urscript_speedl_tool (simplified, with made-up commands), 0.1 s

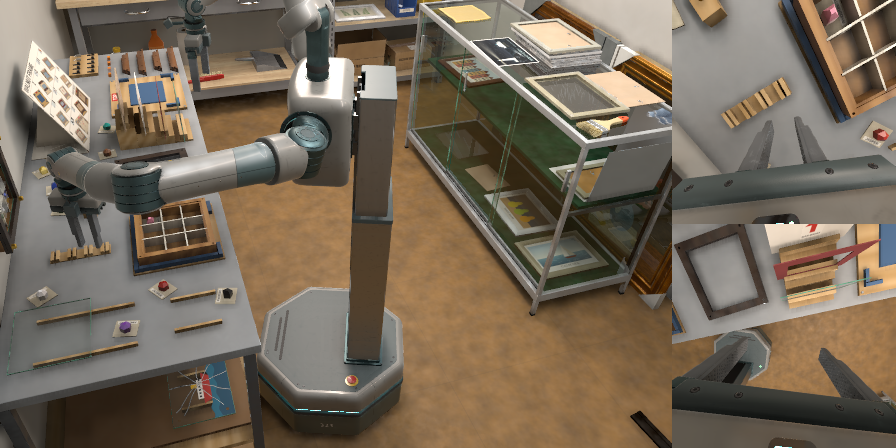R -443 936 1941, 0 100 0, 5 0 100, 128. L -657 1109 1279, 0 100 0, 100 0 -8, 38. Base. Camera 1190, 1 63 78, 100 -2 0

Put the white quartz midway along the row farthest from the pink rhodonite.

right: speedl(in_tool([0.000, 0.000, 0.000, 0.00, 0.00, 0.00]), a=5)
right: rq_move(0)
left: speedl(in_tool([-0.173, -0.173, 0.007, 0.02, 0.07, -1.41]), a=5)
left: rq_move(179)
set_base([0.000, 0.000, 0.00])
